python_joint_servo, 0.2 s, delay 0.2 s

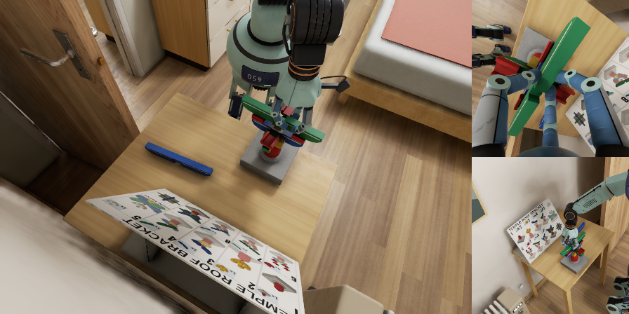R joints -14 8 112 3 46 30, 412 124 214, 7 9 -99, 95 -30 4, 20, tips 0 -23 146, 13 8 147, -13 8 147. Torso joints 242. Camera 822 60 709, -49 -8 -87, -24 97 5
arm.servo_j([-0.247, 0.141, 1.950, 0.048, 0.804, 0.516])
arm.gripper.move(0.020)
arm.move_thumb(0.000, -0.023, 0.146)
arm.move_index(0.013, 0.008, 0.147)
arm.move_middle(-0.013, 0.008, 0.147)
torso.move(0.242)

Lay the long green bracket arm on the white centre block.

arm.servo_j([-0.245, 0.155, 1.961, 0.053, 0.781, 0.485])
arm.gripper.move(0.005)
arm.move_thumb(0.000, -0.009, 0.140)
arm.move_index(0.009, -0.002, 0.143)
arm.move_middle(-0.011, 0.000, 0.145)
